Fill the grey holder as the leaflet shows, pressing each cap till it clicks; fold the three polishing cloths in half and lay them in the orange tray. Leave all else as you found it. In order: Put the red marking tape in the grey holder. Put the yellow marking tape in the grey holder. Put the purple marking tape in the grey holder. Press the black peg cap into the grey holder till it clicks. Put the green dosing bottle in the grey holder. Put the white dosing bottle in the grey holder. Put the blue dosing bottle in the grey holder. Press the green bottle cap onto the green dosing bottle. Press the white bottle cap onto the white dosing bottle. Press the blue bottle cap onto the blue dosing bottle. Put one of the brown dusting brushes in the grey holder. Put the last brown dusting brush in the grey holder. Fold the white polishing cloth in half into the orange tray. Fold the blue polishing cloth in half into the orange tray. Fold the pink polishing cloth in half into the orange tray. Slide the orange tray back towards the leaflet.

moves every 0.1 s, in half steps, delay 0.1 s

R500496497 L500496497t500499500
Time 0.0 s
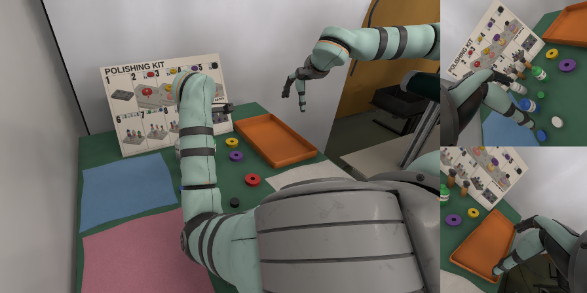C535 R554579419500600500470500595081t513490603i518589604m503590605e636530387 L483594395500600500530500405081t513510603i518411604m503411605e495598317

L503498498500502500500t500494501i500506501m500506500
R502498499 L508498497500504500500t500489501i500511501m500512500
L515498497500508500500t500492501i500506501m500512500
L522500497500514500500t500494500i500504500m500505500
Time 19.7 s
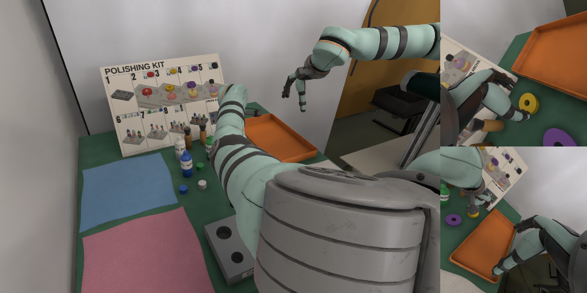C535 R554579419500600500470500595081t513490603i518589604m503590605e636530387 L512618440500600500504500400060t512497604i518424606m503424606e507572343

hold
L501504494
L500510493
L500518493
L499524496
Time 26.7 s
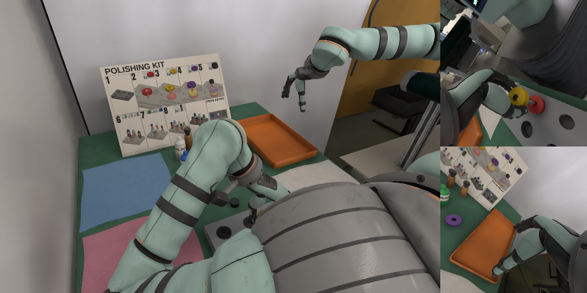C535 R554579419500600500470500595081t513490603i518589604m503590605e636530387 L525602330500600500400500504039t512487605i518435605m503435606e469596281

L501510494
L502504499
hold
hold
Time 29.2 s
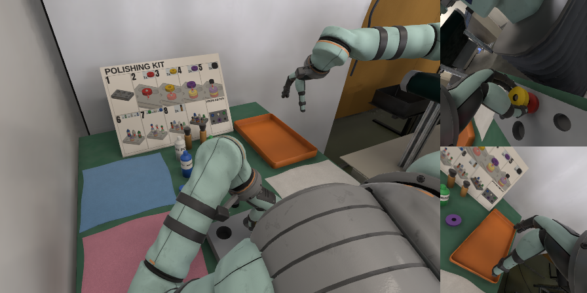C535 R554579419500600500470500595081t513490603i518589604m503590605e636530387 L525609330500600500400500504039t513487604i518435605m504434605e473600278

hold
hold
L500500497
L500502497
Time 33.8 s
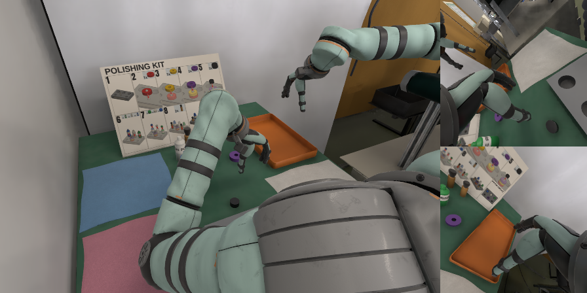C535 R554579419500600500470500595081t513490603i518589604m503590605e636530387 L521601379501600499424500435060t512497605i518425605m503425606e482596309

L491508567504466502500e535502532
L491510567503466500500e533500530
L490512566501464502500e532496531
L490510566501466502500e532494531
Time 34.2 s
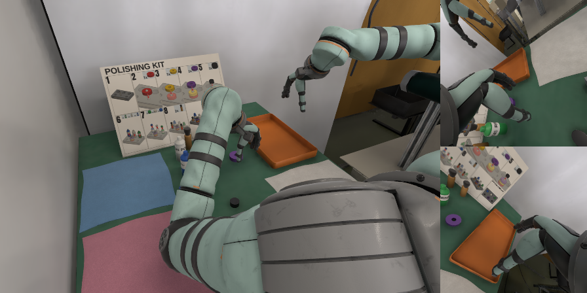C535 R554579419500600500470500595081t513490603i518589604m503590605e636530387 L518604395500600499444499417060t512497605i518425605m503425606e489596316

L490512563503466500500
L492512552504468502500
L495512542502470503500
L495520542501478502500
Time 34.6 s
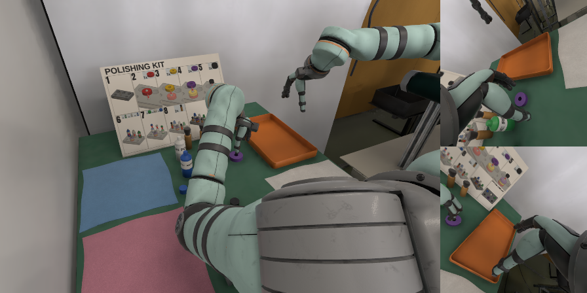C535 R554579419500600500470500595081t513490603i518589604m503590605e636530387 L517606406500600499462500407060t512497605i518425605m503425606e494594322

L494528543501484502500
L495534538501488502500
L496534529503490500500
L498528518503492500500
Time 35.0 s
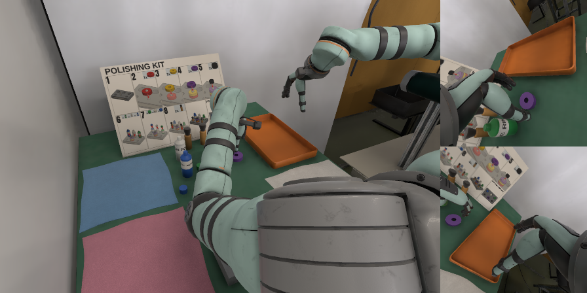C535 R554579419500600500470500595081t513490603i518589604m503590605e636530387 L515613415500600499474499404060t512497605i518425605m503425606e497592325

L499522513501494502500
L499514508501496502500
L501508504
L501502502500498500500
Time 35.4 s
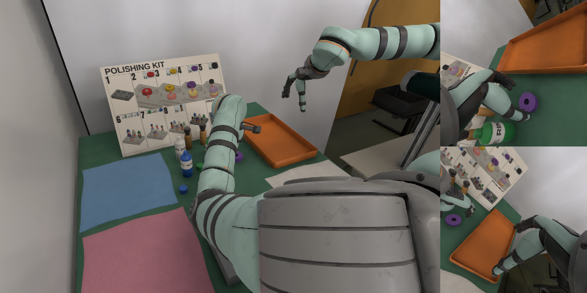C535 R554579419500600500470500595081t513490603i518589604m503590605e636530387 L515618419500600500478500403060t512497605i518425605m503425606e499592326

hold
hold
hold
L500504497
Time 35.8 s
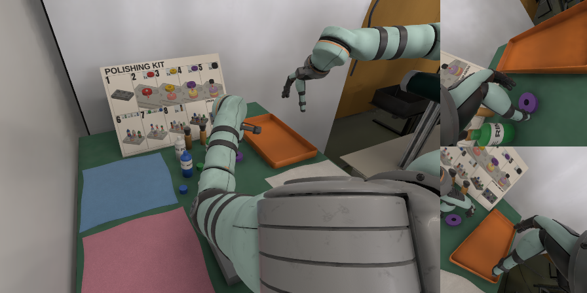C535 R554579419500600500470500595081t513490603i518589604m503590605e636530387 L515618419500600500478499402060t512497605i518425605m503425606e499592326

L500512497
L500518497
L500524497502500499500
L499526498
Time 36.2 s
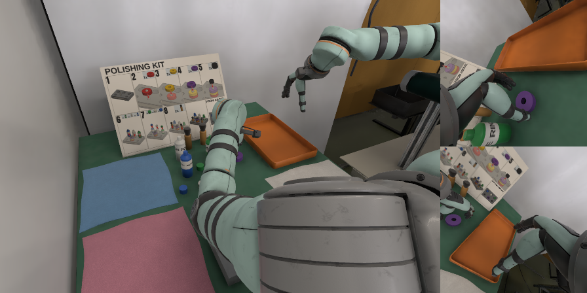C535 R554579419500600500470500595081t513490603i518589604m503590605e636530387 L515623419500600500478500402060t512497605i518425605m503425606e499593325

L499522498
L500516497
L500512497
L500508497
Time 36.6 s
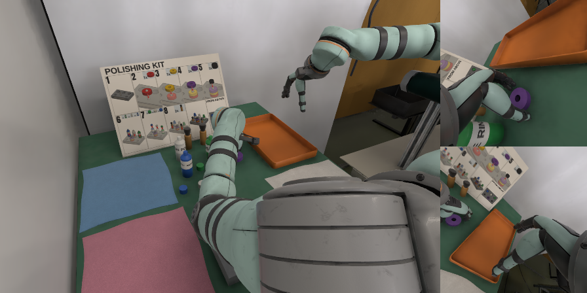C535 R554579419500600500470500595081t513490603i518589604m503590605e636530387 L515627419500600500478500402060t512497605i518425605m503425606e499594324

hold
L500498497
L500498497
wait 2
Lt501497500i500505500m500505500
hold
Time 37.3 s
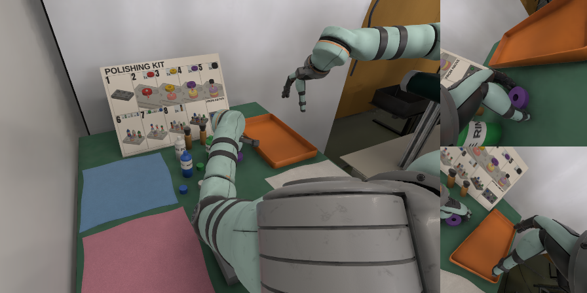C535 R554579419500600500470500595081t513490603i518589604m503590605e636530387 L515628419500600500478500402059t512497605i518426605m503425606e499594324

Li500505500
Lt500497500i500505500m500505500
Li500505500m500505500
Lt500497500i500505500m500505500
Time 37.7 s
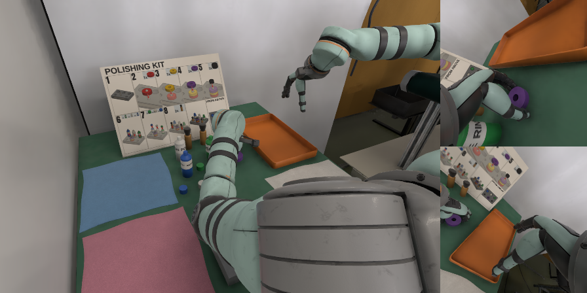C535 R554579419500600500470500595081t513490603i518589604m503590605e636530387 L515628419500600500478500402050t513494605i518432605m503429606e499594324

Lt500497500i500505500m500505500
Lt500497500i500505500m500506500
Lt500497500i500505500
Lt500496500i500503500m500506500
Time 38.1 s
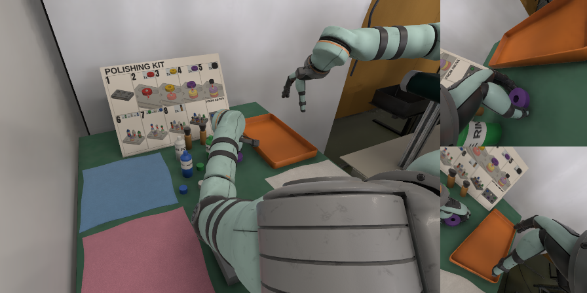C535 R554579419500600500470500595081t513490603i518589604m503590605e636530387 L515628419500600500478500402043t513491605i518437605m503434606e499594324

Lt500501500i500499500m500506500
Li500499500m500506500
Lm500506500
Lt500496500i500504500m500502499
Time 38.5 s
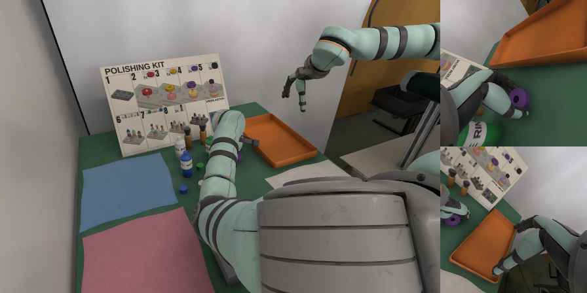C535 R554579419500600500470500595081t513490603i518589604m503590605e636530387 L515628419500600500478500402042t513492605i518437606m503438606e499594324

Lt501488499i500508499m500503499
Lt501482498i499511498m500505498
Lt501483497
Lt501482497i499512497m500508498
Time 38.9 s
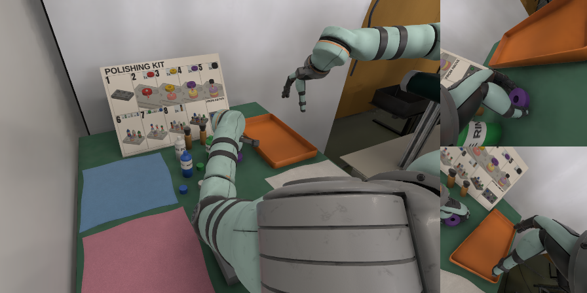C535 R554579419500600500470500595081t513490603i518589604m503590605e636530387 L515628419500600500478500402038t513489605i518439606m503438606e499594324

Lt500488498i500509498m500507498
hold
hold
L500488497t500486499m501506499
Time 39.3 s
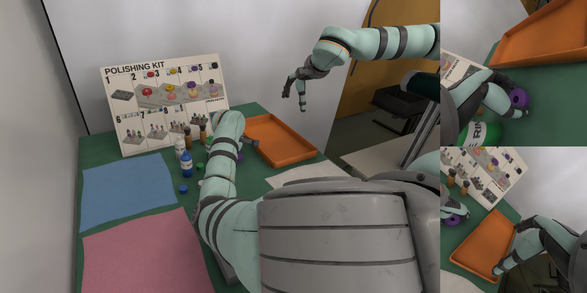C535 R554579419500600500470500595081t513490603i518589604m503590605e636530387 L515628419500600500478500402038t513490604i518440605m503439605e499594324

L502478496
L503462493
L502448489
L503434480
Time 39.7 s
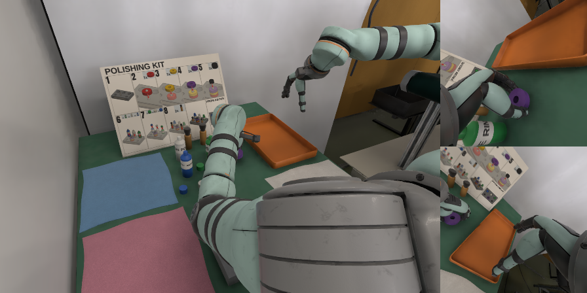C535 R554579419500600500470500595081t513490603i518589604m503590605e636530387 L515619417500600500478500402038t513490605i518440605m504439606e499593324

L505428469500504500500t501484498i499509498
L506442459500516500500t501483497i499510498m500507498
L507462451500528500500t501481497i499511497
L507476441500534500500
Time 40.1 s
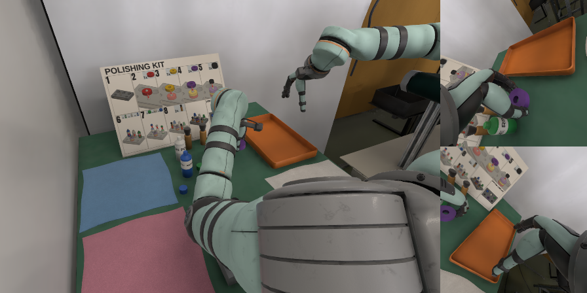C535 R554579419500600500470500595081t513490603i518589604m503590605e636530387 L516609408500600501464501407038t513490605i518440605m503439606e495594322

L508480431498536501500
L508480424497536500500
L509480423497536500500e477512467
L509480425497538500500
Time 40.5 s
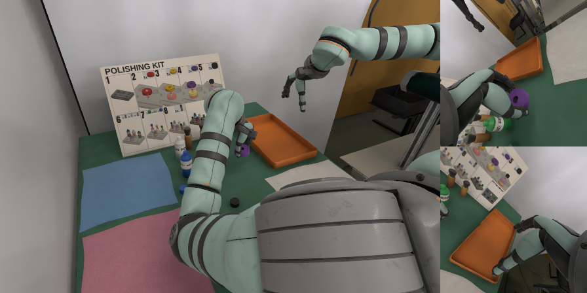C535 R554579419500600500470500595081t513490603i518589604m503590605e636530387 L518605392499600501441501420038t513490605i518440605m503439606e489597314

L509482425497538500500
L509484425497538500500
L509486425499536498500
L509488425499536498500e474498470
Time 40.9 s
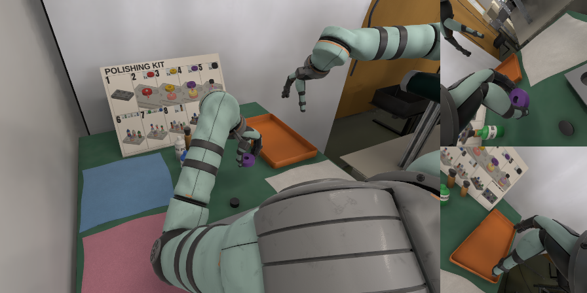C535 R554579419500600500470500595081t513490603i518589604m503590605e636530387 L520602376500600502421501439038t513490605i518440605m503439606e482597306

L509488423497538500500e474496470
L510490420497538500500e470494467
L509492415497536500500e469494463
L509494415497536500500e471492462
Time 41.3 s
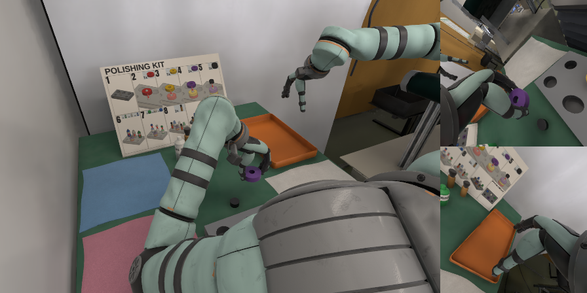C535 R554579419500600500470500595081t513490603i518589604m503590605e636530387 L522600358499600502407500463038t513490605i518440605m503439606e476597298

L509496418497536500500e472492464
L509498423497534500500e476492466
L508498428497532500500e480492468
L507498437497528500500e483492473
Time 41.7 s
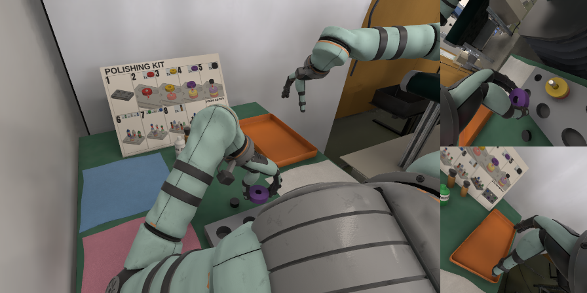C535 R554579419500600500470500595081t513490603i518589604m503590605e636530387 L523600342499600502401500487038t513490605i518440605m503439606e470595289

L507498444497526500500e486494476
L507500454497524500500
L505502465497520500500
L505508472497512500500t500484498i500510498
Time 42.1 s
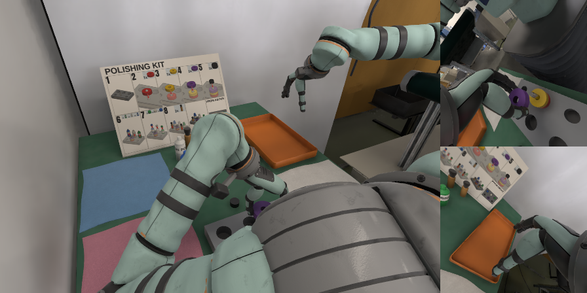C535 R554579419500600500470500595081t513490603i518589604m503590605e636530387 L524600333500600501400500503038t513490605i518440605m503439606e468594285

L504514475499506498500t500487499i500508499m500506499
L503518483
L503518490
L502514496t500486498
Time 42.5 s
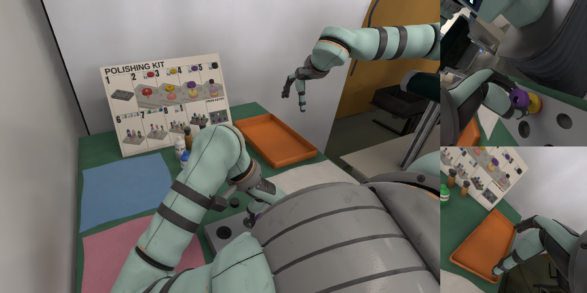C535 R554579419500600500470500595081t513490603i518589604m503590605e636530387 L524605330500600501400500505038t512491605i518440606m503439606e470597280

L503508498
hold
hold
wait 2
L505498497
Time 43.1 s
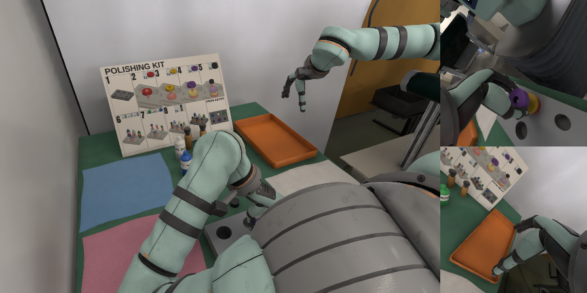C535 R554579419500600500470500595081t513490603i518589604m503590605e636530387 L525606330500600500400500505038t512490604i518440606m503439606e470597279

L508498497e508506504
L509496499e507506507
L506496498e503502505
L505498497
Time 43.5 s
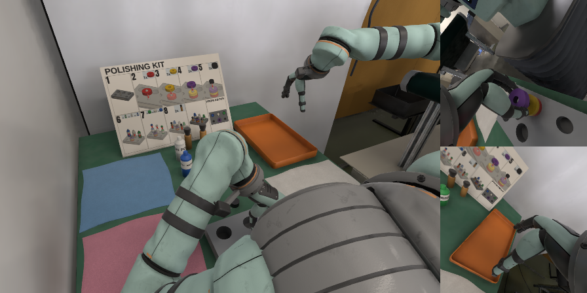C535 R554579419500600500470500595081t513490603i518589604m503590605e636530387 L526606329500600500400500505038t512490604i518440606m503439606e471598280

hold
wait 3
L502498499
L502500499
L502504499500500503500
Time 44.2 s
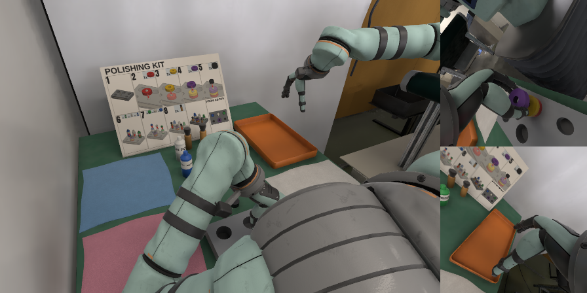C535 R554579419500600500470500595081t513490603i518589604m503590605e636530387 L526606329500600500400500505038t512490604i518440606m503439606e472599279

L502506499
L502506499500500500500
L502508499
L502510499
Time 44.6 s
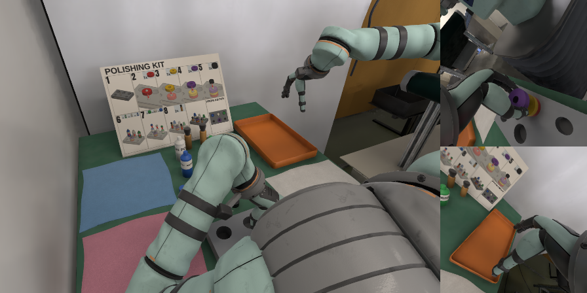C535 R554579419500600500470500595081t513490603i518589604m503590605e636530387 L526609329500600500400500505038t512490604i518440606m503439606e473600278

L500510497
L500510497
L502510499
L502510499
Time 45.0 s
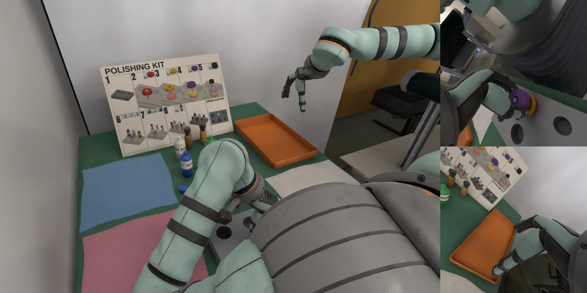C535 R554579419500600500470500595081t513490603i518589604m503590605e636530387 L526612329500600500400500505038t512490604i518440606m503439606e474601277

L500506497
L502504499t502486499m501506498
L502502499
L500500497
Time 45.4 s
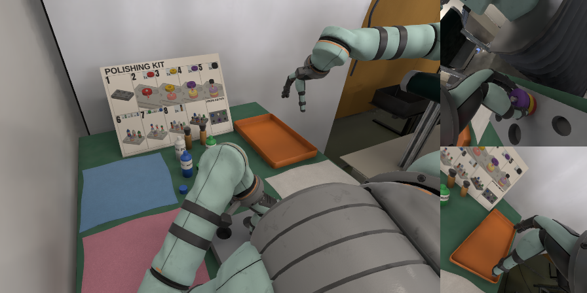C535 R554579419500600500470500595081t513490603i518589604m503590605e636530387 L526613329500600500400500505038t512490605i518440606m503439606e475602276

hold
Lt502485498
Lt502486498i499508498
hold
Lt501490499i499506498m500505498
Lt500497500i500502500m500502500
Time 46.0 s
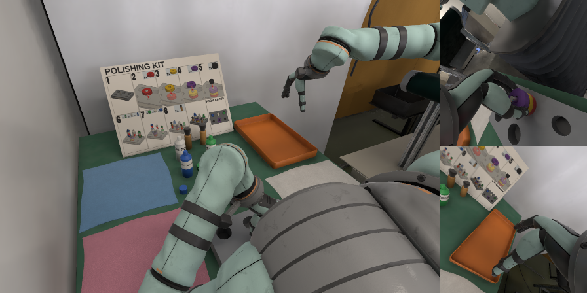C535 R554579419500600500470500595081t513490603i518589604m503590605e636530387 L526613329500600500400500505038t512490604i517440605m503439606e475602276

Lt500501500i501500500m500499500
Lt500501500i501499500m500499500
Lt500502500i500498500m500498500
L502498499t500502500i500497500m500498500
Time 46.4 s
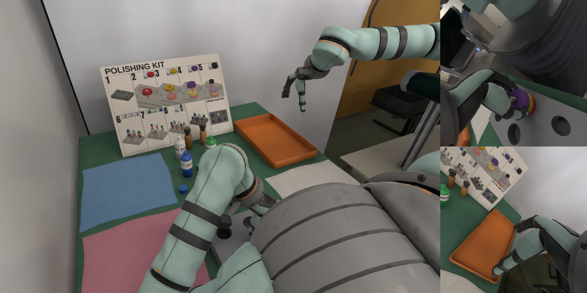C535 R554579419500600500470500595081t513490603i518589604m503590605e636530387 L526613329500600500400500505042t512492604i518438606m503437606e475602275

Lt500505500i500493500m500493500
Lt501509500i500487500m500487500
Lt501506500m500490499
Lt501501500
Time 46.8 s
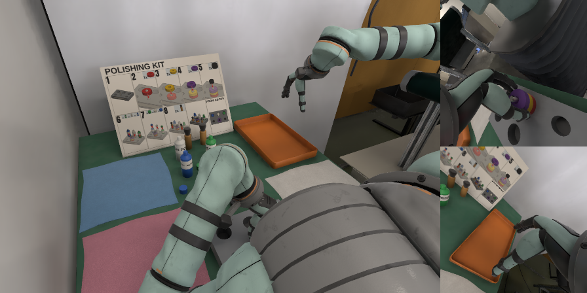C535 R554579419500600500470500595081t513490603i518589604m503590605e636530387 L526613329500600500400500505061t513500605i518427606m503426606e475602276

Lt500498500
hold
hold
L502490499t500499500e500500507
L502480499e494494512
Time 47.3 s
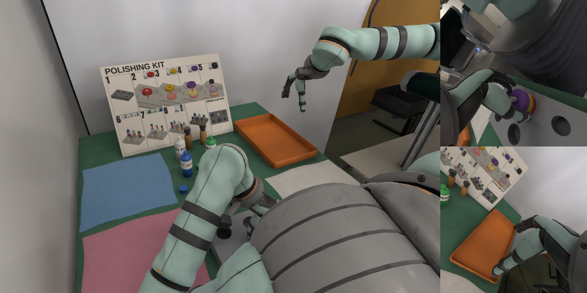C535 R554579419500600500470500595081t513490603i518589604m503590605e636530387 L526612329500600500400500505061t513498605i518424606m503424605e475602276

L502464499e481482521
L498454504e471474532
L486460529500496500500e477474543
L477472558500492500500e487480551
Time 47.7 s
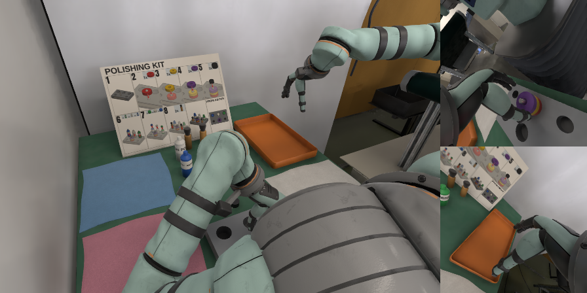C535 R554579419500600500470500595081t513490603i518589604m503590605e636530387 L524604334499600500400499503060t513497605i518424606m503424605e470597283

L470486575500490500500e498486550
L465498583500488500500e507492549
L465504583500488500500e511494546
L466508577503488500500e515498543
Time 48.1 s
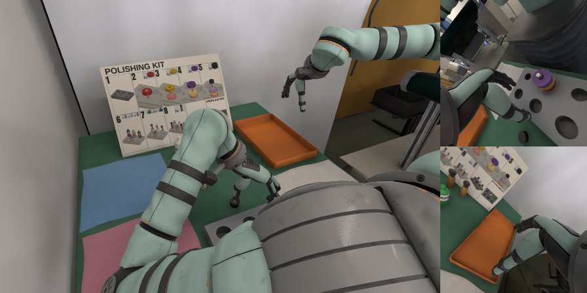C535 R554579419500600500470500595081t513490603i518589604m503590605e636530387 L517604350500600499400500495060t513497605i518424606m503424605e471594293

L473518566503490500500e521506534
L479530554501492502500e526514526
L485536538e529518516
L490538524502496503500
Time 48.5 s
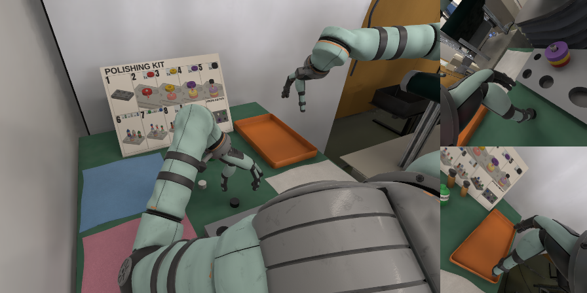C535 R554579419500600500470500595081t513490603i518589604m503590605e636530387 L512610363500600499401500490060t513497605i518424606m503424605e476596299

L494534516
L498526511503498500500
L500516507
L501510504500498500500
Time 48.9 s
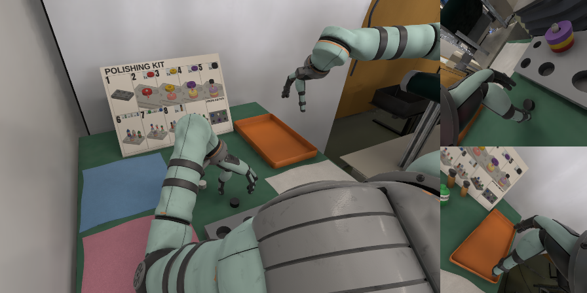C535 R554579419500600500470500595081t513490603i518589604m503590605e636530387 L511617366500600500401500488060t513497605i518424606m503424605e480599300

L500504500
hold
L502496499501500502500
L502496499
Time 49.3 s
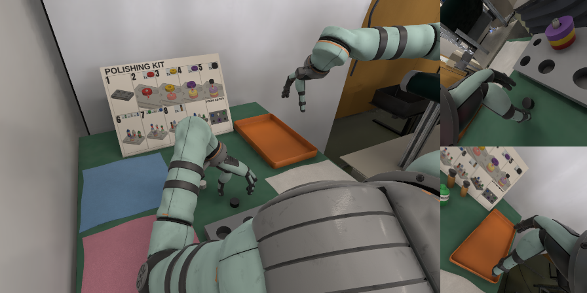C535 R554579419500600500470500595081t513490603i518589604m503590605e636530387 L511617366500600500401500487060t513497605i518424606m503424605e480600299

L500498497t500497500i500502500m500503500
L500504497t500492500i500507500m500508500
L500512500t500496500i500503500m500504500
L500520500t500495500i500502500
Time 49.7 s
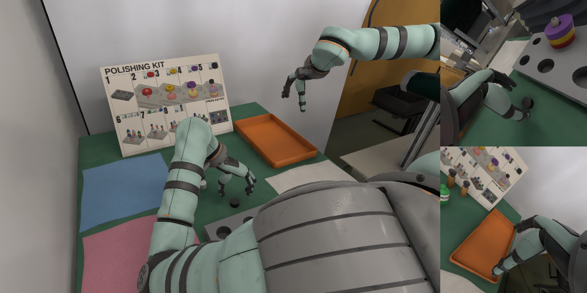C535 R554579419500600500470500595081t513490603i518589604m503590605e636530387 L510620366500600500401500487050t513492605i518429606m503430605e481600299

L499526498t500499500i500501500m500502500
L499524498t500496500i500504500m500505500e522516497
L502520499t500496500e520514498
L502516499t500496500i500504500m500504500
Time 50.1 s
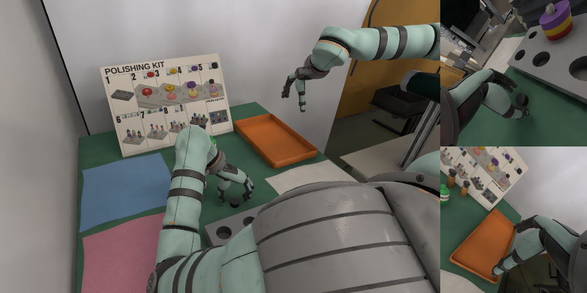C535 R554579419500600500470500595081t513490603i518589604m503590605e636530387 L510626366500600500401500487043t513488605i518432606m503434605e485603298

L502512499m500501500
L500506500t500491499i499506499m500503499
L499502498t500499500i500502500m500501500
Lt500494499i500505499m500503500
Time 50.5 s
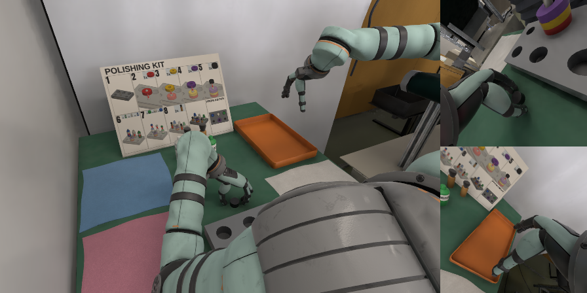C535 R554579419500600500470500595081t513490603i518589604m503590605e636530387 L510627367500600500401500487034t513483604i518437605m503436605e486604297

Lt500503500i500499500m500499500
Lm500499500
hold
Lt500498500i500503500m500503500
Lt500495500i500505500m500504500
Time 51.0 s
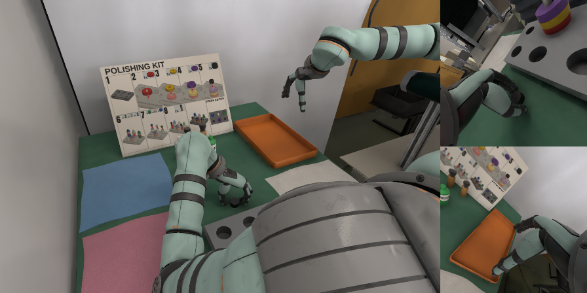C535 R554579419500600500470500595081t513490603i518589604m503590605e636530387 L510628367499600500401499487036t513485604i518436605m503436605e486604297

Lm500505500
Lt500496500i500504500m500504500
Lt500497500i500504500m500504500
Lt500497500i500504500m500504500
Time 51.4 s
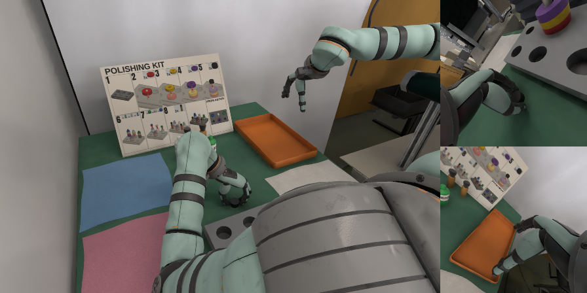C535 R554579419500600500470500595081t513490603i518589604m503590605e636530387 L510627367499600500401499487025t513480604i518442605m503442605e486604297

Lt500497500i500504500m500504500
Lt500496500i500504500m500504500
Lt499501500i500505500m501500500
Lt500497499i500502499m500501499
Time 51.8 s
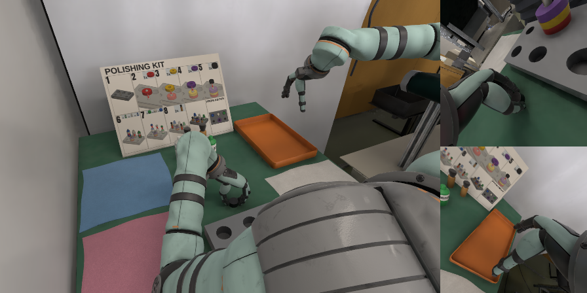C535 R554579419500600500470500595081t513490603i518589604m503590605e636530387 L510627367499600500401499487021t513479605i518446605m503445605e486604297

Lt501487497i500506498m500504499
Lt502478493i499511496m500507498
Lt501483495i499509497m500505498
Li499510497m500507498
